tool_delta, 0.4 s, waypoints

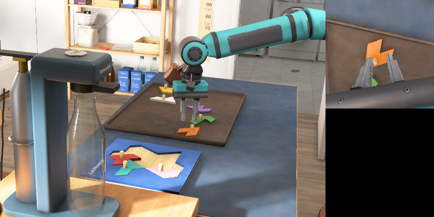R 109 563 1518, 0 100 0, -99 0 -16, 27. Camera 633, 1 33 94, 100 -4 0

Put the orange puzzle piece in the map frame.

R481481513500499499500
